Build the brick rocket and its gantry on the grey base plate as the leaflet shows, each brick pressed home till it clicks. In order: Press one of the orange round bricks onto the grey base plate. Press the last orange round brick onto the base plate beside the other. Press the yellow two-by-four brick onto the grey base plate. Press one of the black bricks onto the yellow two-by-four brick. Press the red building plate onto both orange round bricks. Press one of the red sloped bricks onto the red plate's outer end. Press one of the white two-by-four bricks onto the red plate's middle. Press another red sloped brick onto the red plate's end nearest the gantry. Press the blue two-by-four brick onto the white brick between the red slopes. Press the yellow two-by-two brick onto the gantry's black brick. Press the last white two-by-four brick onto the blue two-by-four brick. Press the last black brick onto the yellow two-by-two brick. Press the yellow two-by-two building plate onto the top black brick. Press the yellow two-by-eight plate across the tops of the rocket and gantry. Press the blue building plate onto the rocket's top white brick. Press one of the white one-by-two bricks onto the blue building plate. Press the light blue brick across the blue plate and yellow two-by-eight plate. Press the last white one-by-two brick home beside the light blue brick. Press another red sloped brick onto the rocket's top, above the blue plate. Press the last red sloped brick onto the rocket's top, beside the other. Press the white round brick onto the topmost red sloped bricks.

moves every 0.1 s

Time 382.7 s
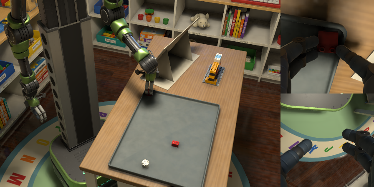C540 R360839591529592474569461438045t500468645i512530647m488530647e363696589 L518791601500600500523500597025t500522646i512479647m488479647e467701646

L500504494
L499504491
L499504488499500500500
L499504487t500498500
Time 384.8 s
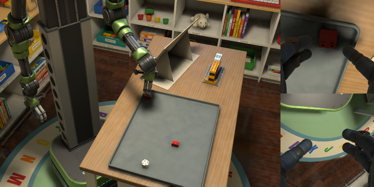C540 R361839591529592474569461438045t500468645i512530647m488530647e363696589 L516786594500600500523500597046t500532646i512469647m488469647e469702645

L500512500
L500518500500502500500
L500521500
L500521500
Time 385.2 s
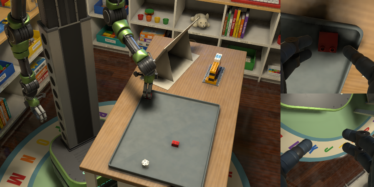C540 R361839591529592474569461438045t500468645i512530647m488530647e363696589 L516790594500600500524500597046t500532646i512469647m488469647e470702644

L500518500t500495500i500505500m500505500
L500513500t500487500i500512500m500512500
L500509500t500487500i500513500m500512500
Lt500488500i500512500m500512500
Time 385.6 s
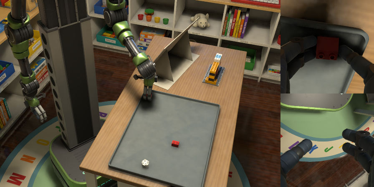C540 R361839591529592474569461438045t500468645i512530647m488530647e363696589 L516794594500600500525500597028t500523646i512478647m488477647e471702643

Lt500493497i500506498m500506498
Lt500482491i500514494m500513494
Lt500472485i500521490m500521490
Lt500472486i500522491
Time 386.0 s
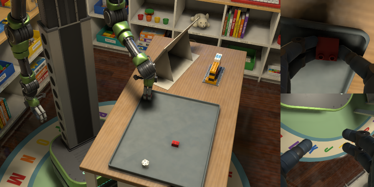C540 R361839591529592474569461438045t500468645i512530647m488530647e363696589 L516795594500600500525500597025t500521645i512479646m488478646e471702643

Li500523491m500523491
hold
hold
L500491500
L501481499
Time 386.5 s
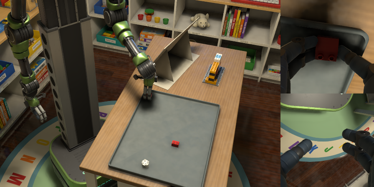C540 R361839591529592474569461438045t500468645i512530647m488530647e363696589 L516793594500600500525500597025t500521644i512479646m488478646e471702643

L505474498500496500500
L510474496500491500500
L521480492500482500500
L532485488499473500500
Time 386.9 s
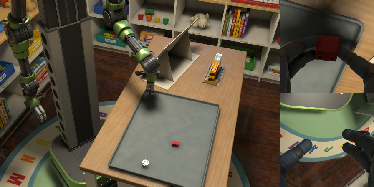C540 R360839591529592474569461438045t500468645i512530647m488530647e363696589 L520785592500600499513500599025t500521644i512479646m488478646e470702642

L541489487497466499500
L547491489494461498500
L549491492491458496500
L549491495489457494500
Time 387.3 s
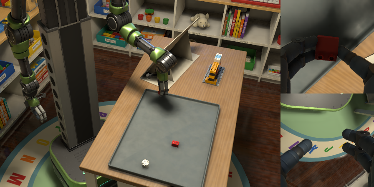C540 R361839591529592474569461438045t500468645i512530647m488530647e363696589 L535782588504600493470508595025t500521644i512479646m488478646e476704633

L548491499489456493500
L546491501490455493500
L545491503492455494500
L543491505493454495500
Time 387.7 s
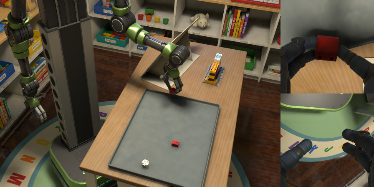C540 R361839591529592474569461438045t500468645i512530647m488530647e363696589 L550779587517598487429521567025t500521644i512479646m488478646e481704628

L542491507494454497500
L541492510495454499500
L541491511496454502500
L541491513496454504500
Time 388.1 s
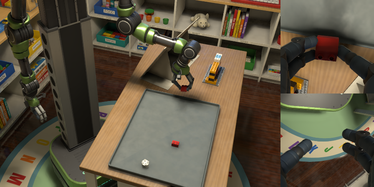C540 R361839591529592474569461438045t500468645i512530647m488530647e363696589 L563776590523597492406524522025t500521644i512479646m488478646e489703625

L541491516497454507500
L542491518498455509500
L543491521498456513500
L544490524498457515500
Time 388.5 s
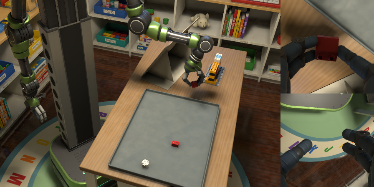C540 R361839591529592474569461438045t500468645i512530647m488530647e363696589 L577773595514599500405513473025t500521644i512479646m488478646e502700623

L545489528498457513500
L544489530498456510500
L541489532498455506500
L538490533499455503500
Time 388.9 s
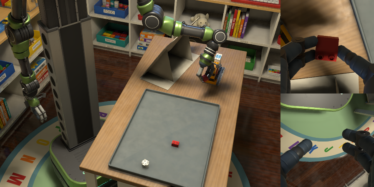C540 R361839591529592474569461438045t500468645i512530647m488530647e363696589 L591769605502600502428502430025t500521644i512479646m488478646e518695625

L535490535499455501500
L534490536500454500500t500474488i500524490
L532491538500454499500
L531492540500454499500
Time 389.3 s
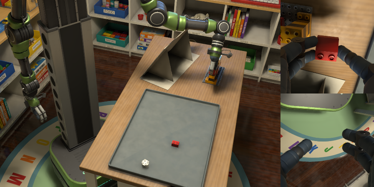C540 R361839591529592474569461438045t500468645i512530647m488530647e363696589 L603766616500600502472502404025t500521644i512479646m488478646e523693630

L529493541500454499500
L527493543500454499500
L525493544500455500500
L522493545501455500500
